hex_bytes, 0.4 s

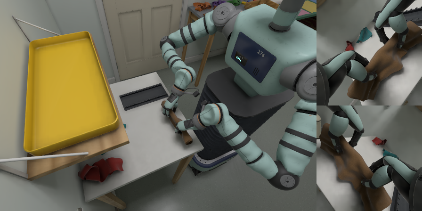R 80 657 433, 9 99 -11, -79 0 -61, 11, tips 13 23 104, 18 48 105, 3 46 105. L 123 654 342, -3 99 14, 98 0 18, 3, tips 14 -27 104, 19 -45 106, 4 -40 104. Base. Camera 709, 2 80 59, 100 -3 0

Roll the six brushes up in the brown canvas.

81882472F8097E77E8FF080080080080080080080080080080A7D372D800800800FFE7FD7F37FE800800800800800800800800800
